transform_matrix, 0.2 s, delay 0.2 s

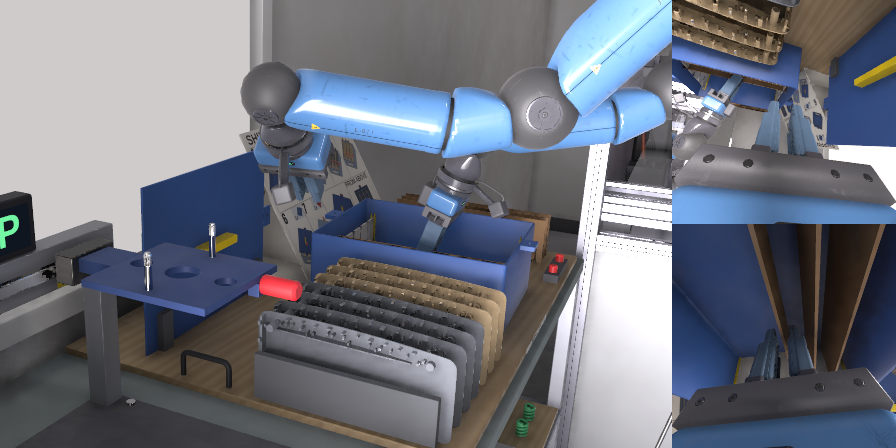R 559 151 106, 31 9 -95, -32 95 -1, 16. L 584 425 258, 31 -63 -71, 90 44 0, 16. Base. Camera -178 1218 549, 64 -71 -30, -74 -67 3
right matrix: -0.896 -0.321 0.306 0.559 -0.307 0.947 0.095 0.151 -0.320 -0.009 -0.947 0.106; gripper: 0.016
left matrix: -0.308 0.900 0.309 0.584 0.639 0.436 -0.633 0.425 -0.705 0.002 -0.710 0.258; gripper: 0.016
base: 0.000 0.000 0.000

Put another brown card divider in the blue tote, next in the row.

right matrix: -0.900 -0.322 0.295 0.569 -0.308 0.947 0.094 0.123 -0.310 -0.006 -0.951 0.184
left matrix: -0.308 0.900 0.309 0.584 0.639 0.436 -0.633 0.425 -0.704 0.002 -0.710 0.258
